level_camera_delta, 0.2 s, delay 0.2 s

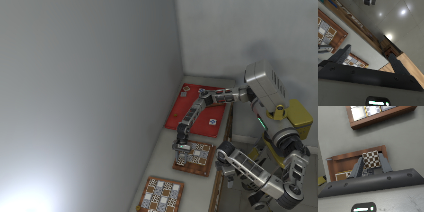R -96 1403 896, -17 87 -47, -94 0 34, 44. L 127 1168 645, 0 100 0, 19 0 -98, 110. Base. Camera 1466, -12 71 70, 99 16 0

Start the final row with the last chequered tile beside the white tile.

R499525500508500497491 L500500500 B500500500
